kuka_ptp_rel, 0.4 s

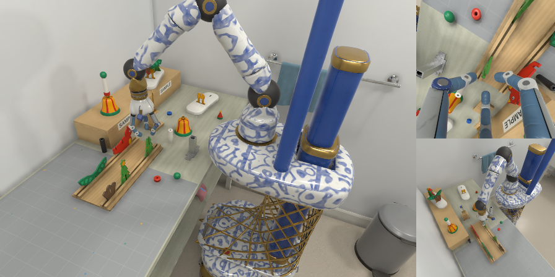R joints -13 31 6 107 -3 46 20, 467 132 135, -8 -1 -100, 100 -1 -8, 38, tips 0 -27 146, 23 14 146, -24 14 146. Torso joints 531. Base. Camera -36 857 766, 25 -75 -61, -93 -36 6

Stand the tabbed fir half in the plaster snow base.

PTP_REL {A1 0.13, A2 2.10, A3 -0.03, A4 0.80, A5 0.02, A6 -3.27, A7 -0.18}
GRIP(29.8)
SET_thumb({thumb_x 0.0, thumb_y 4.1, thumb_z 0.0})
SET_index({index_x -3.4, index_y -1.6, index_z 0.0})
SET_middle({middle_x 4.1, middle_y -2.0, middle_z 0.1})
